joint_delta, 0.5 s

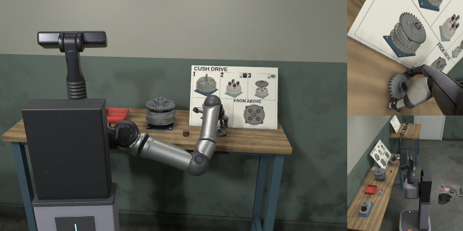R joints 142 118 71 105 -121 -88 20, 331 -559 831, 0 0 -100, 79 -62 1, 66, tips 13 0 105, 20 79 106, 6 79 105, -8 34 55. Torso joints 577. Base. Camera -1062 -283 1515, 92 -4 -39, -4 -100 1

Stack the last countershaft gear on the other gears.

R502492515510510477504482t501517500i500492500m500492500r500500495 B500500500
